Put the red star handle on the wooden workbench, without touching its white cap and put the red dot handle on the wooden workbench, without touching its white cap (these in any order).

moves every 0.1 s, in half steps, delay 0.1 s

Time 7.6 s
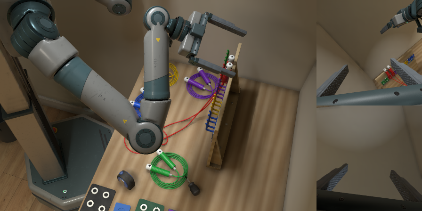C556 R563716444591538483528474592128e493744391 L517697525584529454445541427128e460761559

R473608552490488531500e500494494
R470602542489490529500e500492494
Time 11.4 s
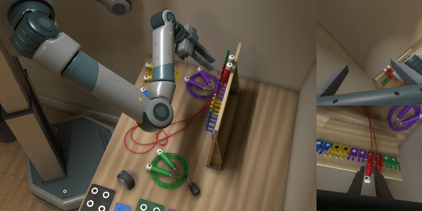C556 R554776485570570486518501598028e498754414 L517697525584529454445541427128e460761559

R496498502
hold
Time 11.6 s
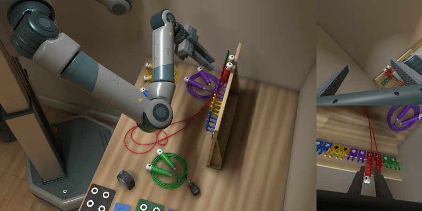C556 R554776485571570487518500598028e498754414 L517697525584529454445541427128e460761559

R500498502
R516506499
R536516496
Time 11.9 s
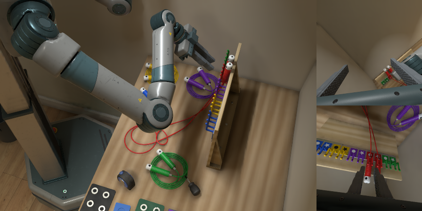C556 R554776485571570487518500598028e498754414 L517697525584529454445541427128e460761559

R548524491
R552526491
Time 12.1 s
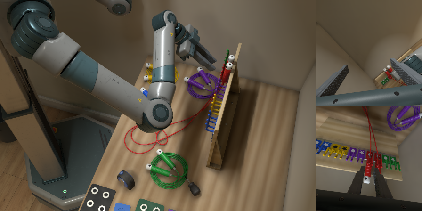C556 R557778485570570487518500598028e498754413 L517697525584529454445541427128e460761559

R550526491
R544522494
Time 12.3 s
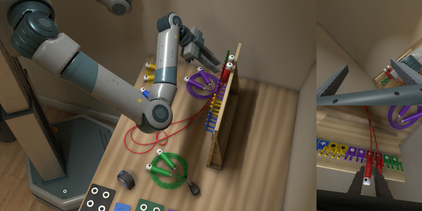C556 R562780484570570487518500598028e498754412 L518697525584530454445541427128e460761559

R536518494
R528514495
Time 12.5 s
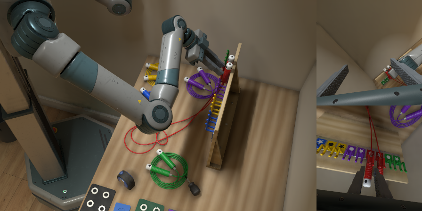C556 R565782483570570487518500598028e498754412 L518697525584530454445541427128e460761559

R520510497
R512506499
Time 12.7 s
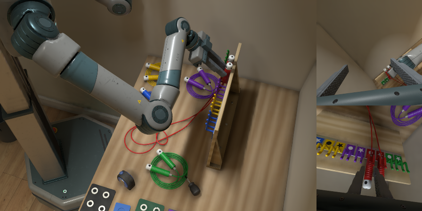C556 R568784483570570487518500598028e498754412 L517697525584529454445541427128e460761559

hold
hold
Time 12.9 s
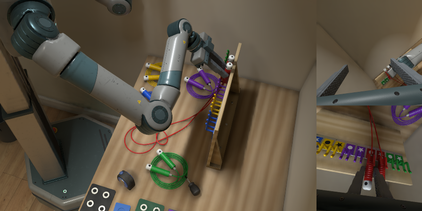C556 R569784483570570487518500598028e498754412 L517697525584529454445541427128e460761559

hold
R496496502500500500485
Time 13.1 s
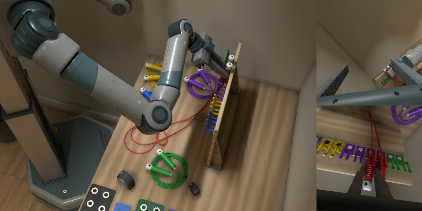C556 R569784483570570487518500598028e498754412 L517697525584529454445541427128e460761559

Re506494502
hold
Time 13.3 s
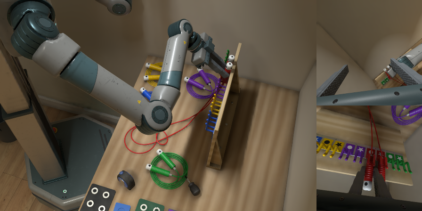C556 R569784483570570487518500598023e498754412 L517697525584529454445541427128e460761559

hold
hold
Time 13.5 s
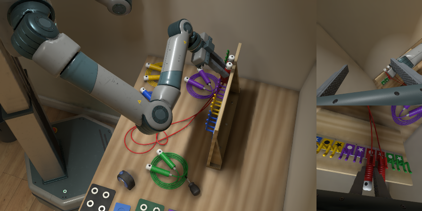C556 R569784483570570487518500598023e498753412 L517697525584529454445541427128e460761559

R496484500
R494468500
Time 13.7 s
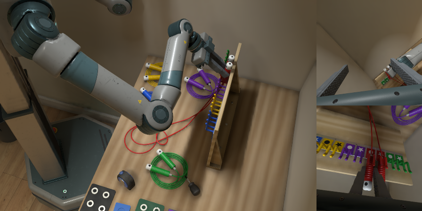C556 R569784483570570487518500598023e498753412 L518697525584530454445541427128e460761559

R494446498
R492430498
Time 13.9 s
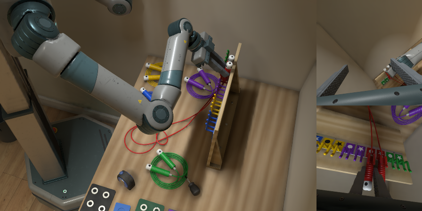C556 R569782483570570487518500598023e499752412 L518697525584530454445541427128e460761559

R494420498
R494420500
